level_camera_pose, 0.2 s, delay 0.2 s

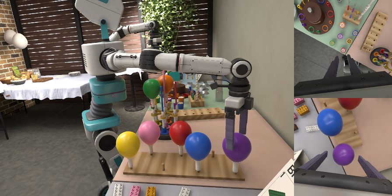R 299 382 673, 0 100 0, 65 0 76, 128. L 52 181 1553, -1 100 0, 46 0 -89, 35. Base. Camera 550, -2 29 96, 100 8 0
R575595418500600500565500576128 L513545638499600500546500411035 B500500500

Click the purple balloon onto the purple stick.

R575606419
